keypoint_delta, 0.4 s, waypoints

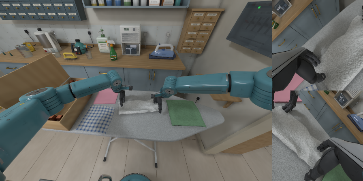R 142 487 369, 3 96 -28, -9 28 96, 88, tips 15 -5 125, 21 98 125, 4 98 125. L -96 494 403, 0 92 -39, -1 -39 -92, 36, tips 15 -21 124, 21 -73 125, 4 -72 125. Base. Head 6 43. Camera 1398, 0 68 73, 100 0 0

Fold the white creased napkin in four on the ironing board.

R500503502499502506500498497t500501500i500499500m500500500 L499502501500498495500502503t501499500i500493501m500500500 B500500500
